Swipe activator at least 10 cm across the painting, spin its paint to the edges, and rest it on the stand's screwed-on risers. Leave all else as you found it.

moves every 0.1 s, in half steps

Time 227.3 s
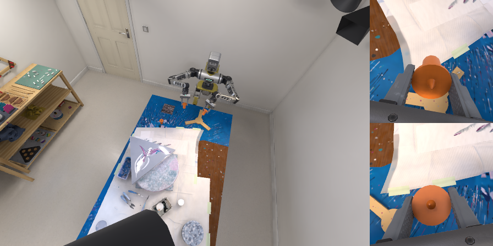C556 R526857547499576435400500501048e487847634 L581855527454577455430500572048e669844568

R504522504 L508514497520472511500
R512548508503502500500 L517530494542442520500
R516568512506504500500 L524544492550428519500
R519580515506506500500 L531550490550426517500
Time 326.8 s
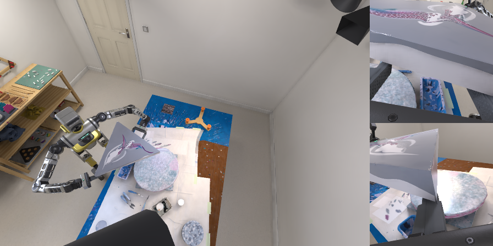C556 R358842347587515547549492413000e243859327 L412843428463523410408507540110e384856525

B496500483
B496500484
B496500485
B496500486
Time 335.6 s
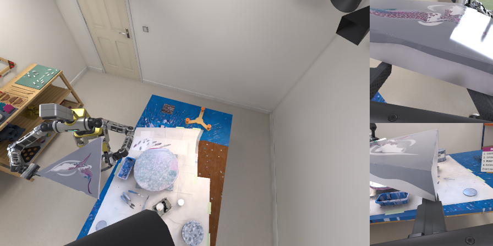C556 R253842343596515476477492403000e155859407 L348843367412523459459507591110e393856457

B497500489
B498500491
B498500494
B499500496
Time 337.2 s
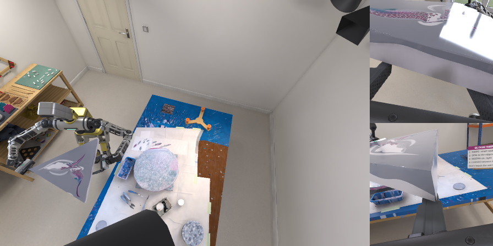C556 R238842350593515465466492406000e148859424 L335843362408523469470507595110e390856446

B495501484
B496501485
B497500485
B497500486
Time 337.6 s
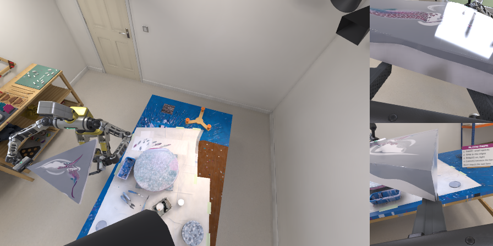C556 R232842353591515461462492408000e145859432 L330843361406523474475507597110e388856442

B497500488
B497500490
B498500493
B499500495
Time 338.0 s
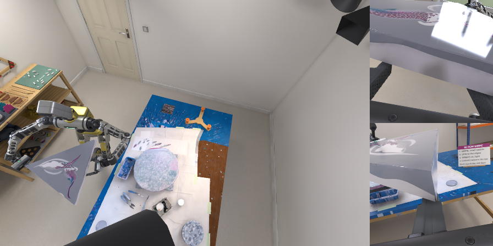C556 R228842355590515458459492409000e144859437 L326843360406523477478507597110e387856439

B499500497
hold
B499500498
B499500495
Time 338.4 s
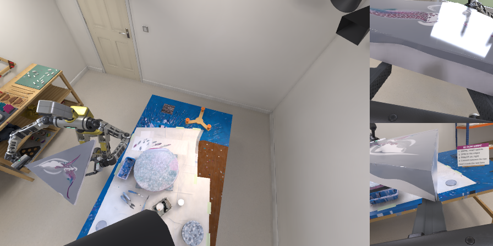C556 R227842356589515457458492410000e143859438 L325843360405523478479507597110e387856439

B498500491
B497500488
B496500486
B496500484
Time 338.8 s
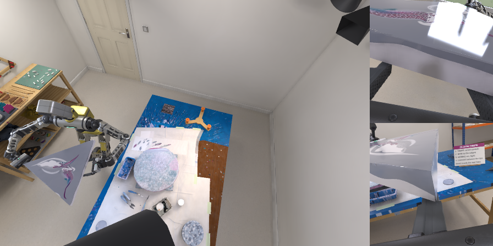C556 R223842358588515454455492411000e142859443 L321843359405523481482507598110e385856436

B495500481
B494500479
L499496501 B494500477
B494500476
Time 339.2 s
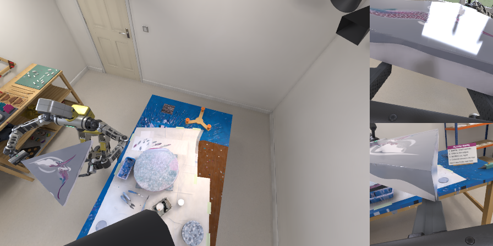C556 R215842364585515449450492414000e140859453 L313843358404523487488507599110e382856431

B493500475
B493500474
R500498503 B493500473
B493500472
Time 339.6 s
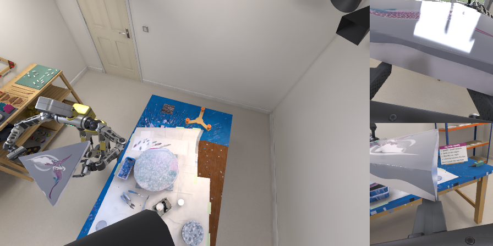C556 R206842371580515442443492418000e138859466 L303843357403523495496507600110e378856424

B493500472
B493501473
B493501474
B493500475
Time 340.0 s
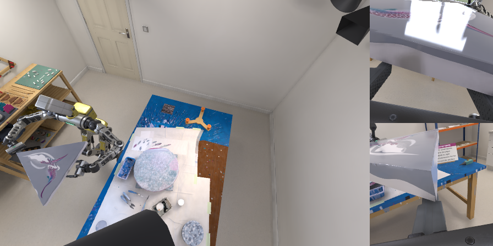C556 R198842379575515436436492424000e138859480 L293843358403523503505507600110e373856418

B494500476
B494500478
B495500480
B495500482
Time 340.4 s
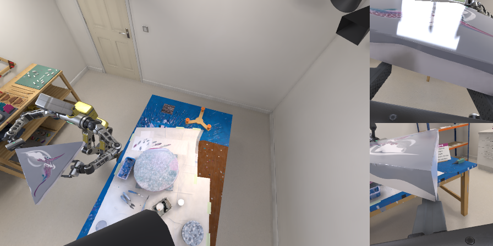C556 R191842387570515431431492428000e139859491 L285843359403523510511507599110e369856413

R500498500 L501498501 B496500484
B497500486
B497500489
B498500492
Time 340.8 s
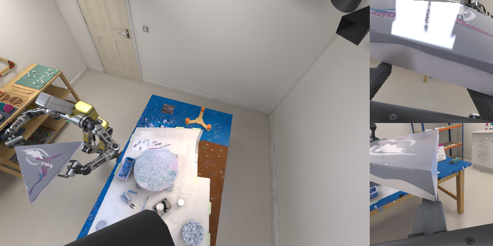C556 R187842392567515428428492431000e139859498 L279843359404523514516507599110e366856410

R501498501 B499500496
hold
B497500500
B493500500
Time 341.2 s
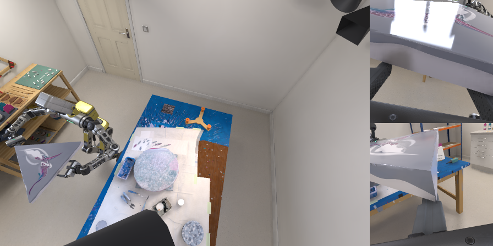C556 R187842392567515427427492432000e140859500 L279843360404523514516507598110e366856410

B487500500
B482500500
B477500500
B472500500
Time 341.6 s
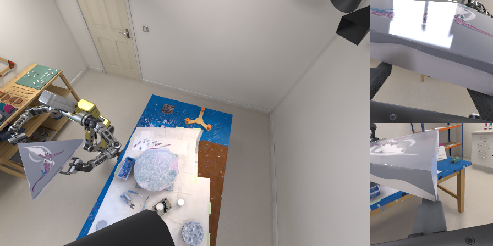C556 R190842399567515427427492432000e143859507 L282843366404523514516507598110e369856417

B467500500
B463500500
B459500500
B455500500
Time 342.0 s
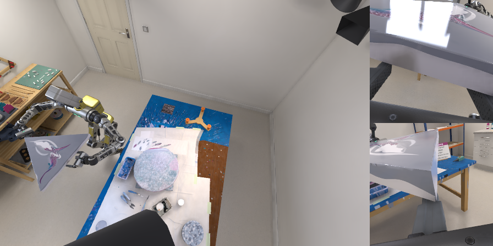C556 R196842414567515427427492432000e149859521 L289843381404523514516507598110e376856432

B451500500
B447500500
B443500501
B440500501
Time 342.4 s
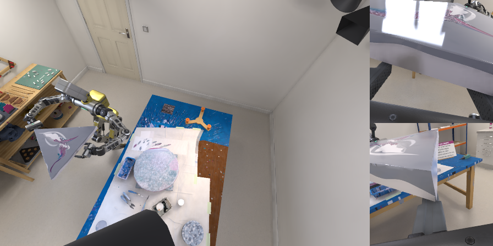C556 R206842435567515427427492432000e159859542 L299843402404523514516507598110e385856453

B437500500
B435500500
B433500500
B431500500
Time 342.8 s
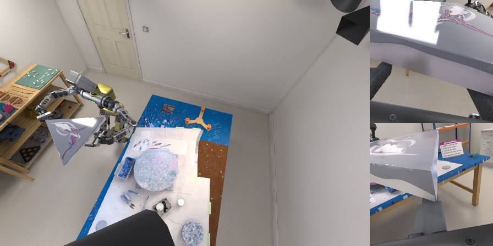C556 R218842461567515427428492432000e171859568 L311843428404523514516507598110e397856479

B429500501
B428500501
B427500500
B427500500
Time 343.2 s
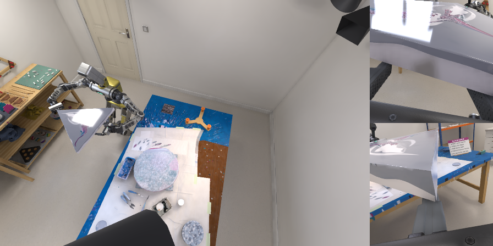C556 R232842490567515427428492431000e184859597 L324843457404523514516507598110e411856508

B427500500
B427500501
B427500501
B428500500
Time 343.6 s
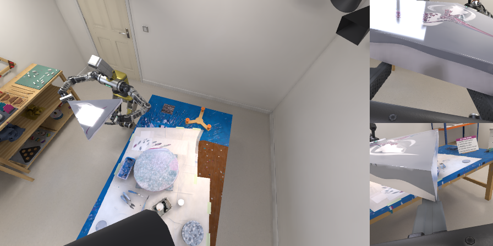C556 R246842519567515427428492431000e198859626 L338843487404523514516507598110e425856538

B430500500
B432500500
B434500500
B436500500
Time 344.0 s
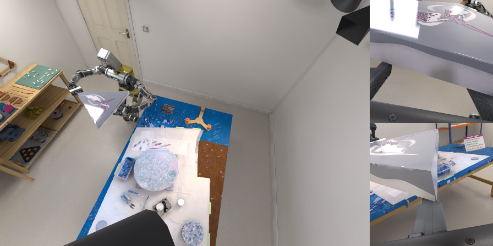C556 R258842547567515427428492431000e211859654 L351843515404523514516507598110e437856565

B439500501
B442500501
B445500500
B448500500
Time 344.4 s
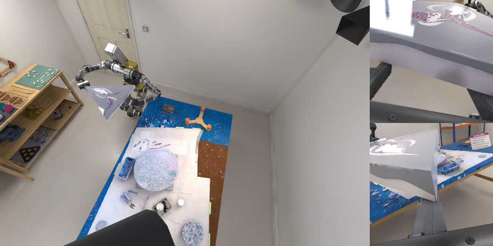C556 R269842571567515428428492431000e221859678 L362843539404523514516507599110e448856589

B452500500
B457500500
B461500500
B465500501
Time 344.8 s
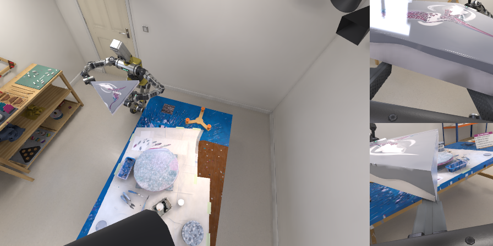C556 R277842589567515428428492431000e229859696 L370843556404523514516507599110e456856607

B470500501
B475500500
B480500500
B485500500
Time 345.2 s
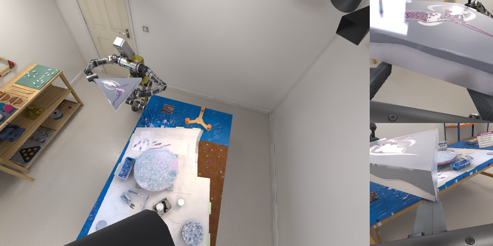C556 R282842599567515428428492431000e234859706 L375843567404523514516507599110e461856618

B490500500
B495500500
hold
hold
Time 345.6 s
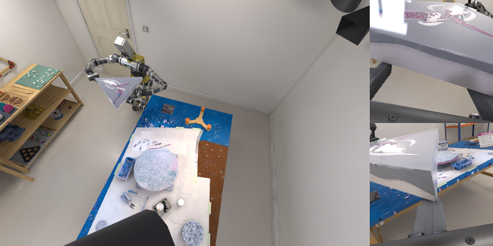C556 R283842602567515428428492431000e235859708 L376843570404523514516507599110e462856621

L500500500500500500500
hold
hold
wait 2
B499500498
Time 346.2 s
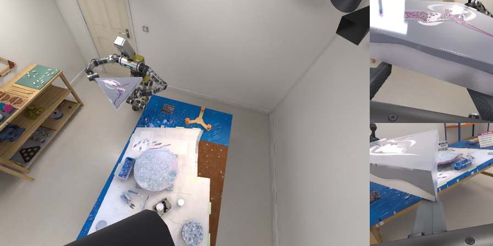C556 R283842602567515428428492431000e235859708 L376843569404524514516506599110e462856620

B498500495
B497500492
B497500490
B496500489
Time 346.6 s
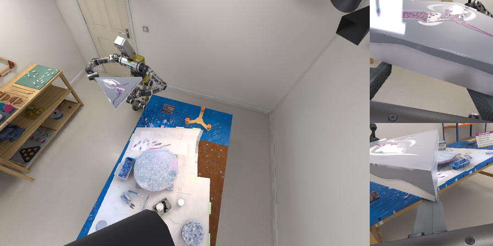C556 R282842604566515426426492433000e236859712 L373843570404524516518506598110e461856619

B496500487
B495500486
B495500485
B495500484
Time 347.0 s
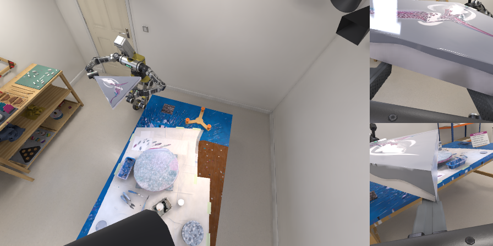C556 R278842610563515424424492436000e237859719 L369843572405524520522506597110e458856617

B495500483
B495500483
B495500484
B495500484
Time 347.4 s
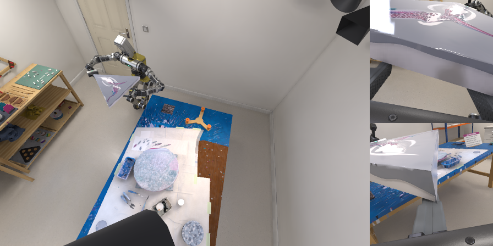C556 R274842616559515420420492440000e239859728 L363843574406524525527506596110e454856614

B495500485
B495500487
B496500489
B497500490
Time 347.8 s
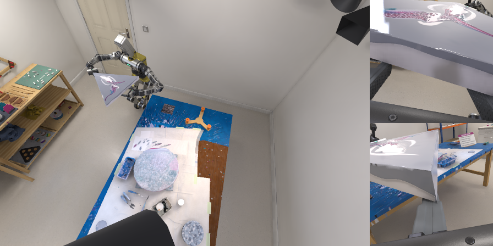C556 R272842622555515418418492443000e241859735 L358843576407524529531506595110e451856613

B498500492
B498500495
hold
B500500499
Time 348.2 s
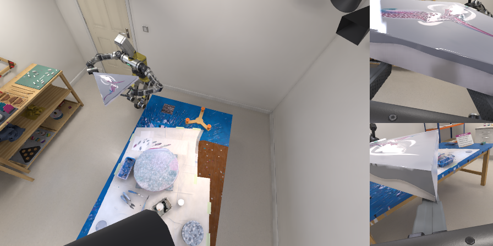C556 R271842624554515417417492445000e242859738 L356843577408524530533506594110e450856612

B500500498
B499500495
B497500493
B497500491
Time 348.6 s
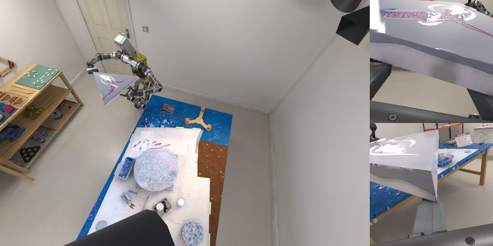C556 R270842626553515416416492446000e243859740 L355843577408524531534506594110e449856611

B496500489
B496500487
B495500486
B495501485
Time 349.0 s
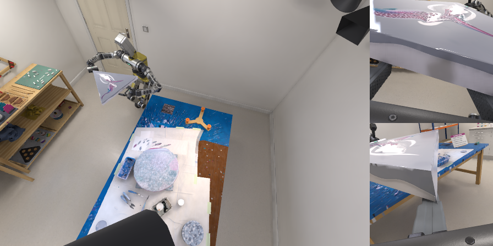C556 R268842631550515414414492449000e245859746 L351843579409524535537506593110e446856610

B495501484
B495500483
B495500483
B495500484
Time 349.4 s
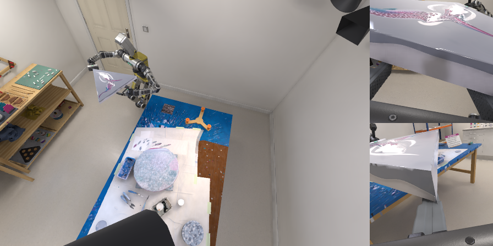C556 R265842638545515412412492453000e248859754 L345843582411524540542506591110e442856607

B495500485
B495500485
B495500487
B496500489
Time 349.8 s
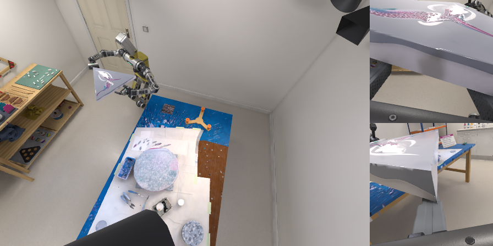C556 R263842645541515410410492457000e251859761 L341843585413524543546506589110e439856606

B497500491
B498500493
B499500495
hold
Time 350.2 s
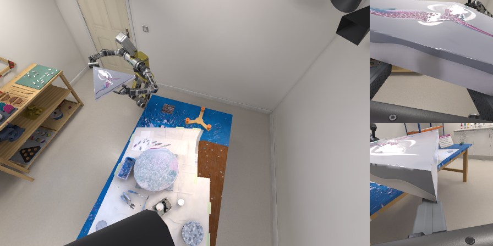C556 R262842648539515409409492459000e253859764 L339843586414524545548506587110e437856605

B500500499
B499500498
B498500495
B497500492
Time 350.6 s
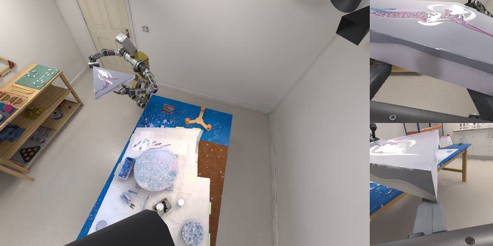C556 R262842649538515409409492460000e254859766 L338843587414524546549506587110e436856605

B497500490
B496500488
B496500486
B495500485
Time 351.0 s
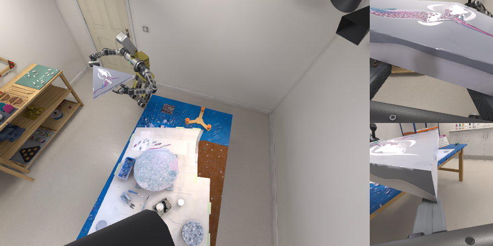C556 R261842654535515408407492464000e257859771 L334843589416524549552506585110e433856604

B495500485
B495500484
B495500483
B494500483
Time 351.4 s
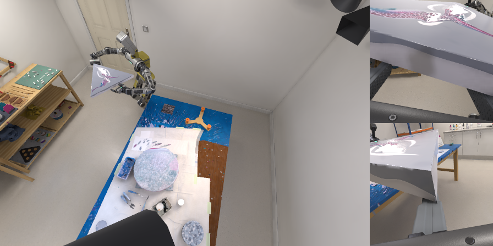C556 R259842661530515406406492468000e261859778 L329843593419524553556506583110e429856603

B494500484
L501496501 B495500485
B496500486
R500500500 B496500488
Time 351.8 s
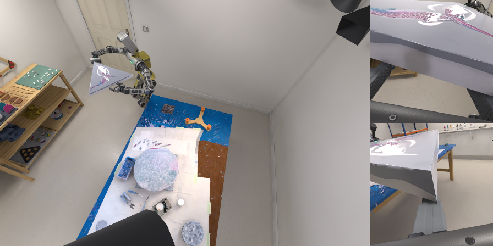C556 R258842668526515405404492473000e266859785 L325843597421524557560506580110e425856602

B497500490
B498500492
B498500494
B498500496
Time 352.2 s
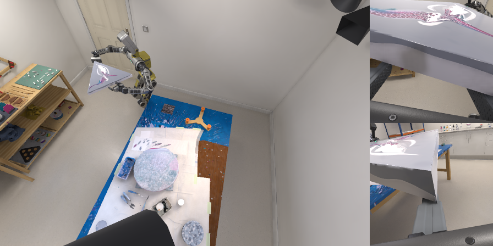C556 R258843672523515404403492475000e268859789 L323843599423524559562506578110e423856601

hold
B500500498
B499500497
B498500494
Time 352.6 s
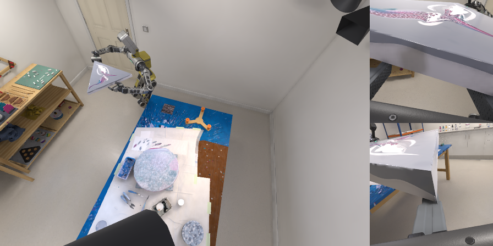C556 R258843673523515404403492476000e269859790 L322843599423524560562506578110e422856601

B497500491
B497500489
B496500488
B495500486
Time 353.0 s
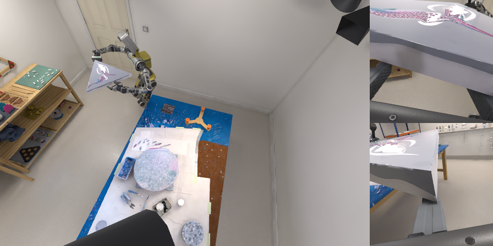C556 R257842678520515403403492479000e272859794 L319843602425524562565506576110e420856601

B495500485
B495500484
B495500483
B495500483
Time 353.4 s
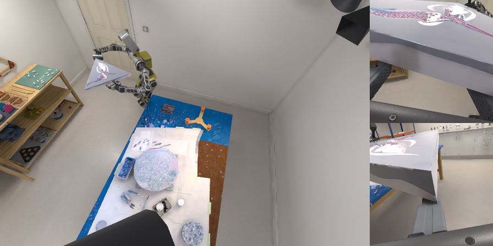C556 R257842685515515402402492484000e278859801 L315843607428524566569506573110e416856600

B495501484
B495501485
B495500486
B495499487
